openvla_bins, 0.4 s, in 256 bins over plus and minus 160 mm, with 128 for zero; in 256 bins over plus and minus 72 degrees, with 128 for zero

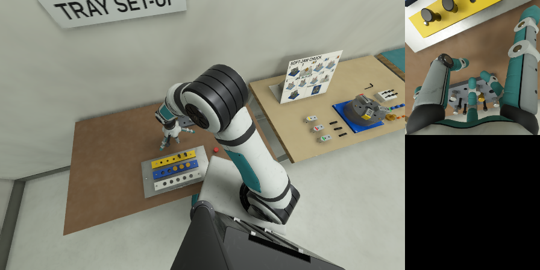R -171 11 844, 0 42 91, -52 -78 35, 34, tips 0 -25 146, 107 -35 134, 15 20 146, -15 20 147, -112 -36 129. Base. Head 18 66. Camera 875, 0 -41 -91

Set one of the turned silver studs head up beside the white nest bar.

125 61 161 128 136 146 55 128 128 128 128 128 128 128 128 128 128 128 128 128 128 128 128 128 128 128 128
